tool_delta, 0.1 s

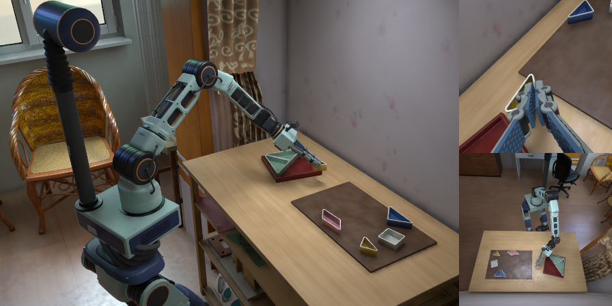R 293 896 1576, 76 62 -20, -26 0 -97, 2. Base. Camera 1009, -2 47 88, 100 5 0

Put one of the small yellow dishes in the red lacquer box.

R476459473492497507498 B500500500
